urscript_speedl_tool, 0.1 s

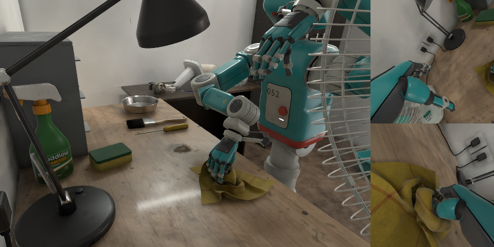R 100 339 484, 0 100 0, -65 0 -76, 0, tips 14 45 71, 15 48 83, 3 39 79, -8 39 81, -18 40 72. L 139 75 388, 0 100 0, 88 0 47, 63, tips 10 8 81, 14 -69 82, 3 -70 83, -8 -70 80, -19 -69 68. Camera 353, 1 39 92, 100 -3 0

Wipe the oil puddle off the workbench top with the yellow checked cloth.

speedl(in_tool([-0.172, -0.115, 0.012, -0.01, 0.01, 0.22]), a=5) # right
rq_move(255) # right
set_thumb([0.000, 0.000, 0.000]) # right
set_index([0.000, 0.000, 0.000]) # right
set_middle([0.000, 0.000, 0.000]) # right
set_ring([0.000, 0.000, 0.000]) # right
set_little([0.000, 0.000, 0.000]) # right
speedl(in_tool([0.000, 0.000, 0.000, 0.00, 0.00, 0.00]), a=5) # left
rq_move(0) # left
set_thumb([0.000, 0.000, 0.000]) # left
set_index([0.000, 0.000, 0.000]) # left
set_middle([0.000, 0.000, 0.000]) # left
set_ring([0.000, 0.000, 0.000]) # left
set_little([0.000, 0.000, 0.000]) # left
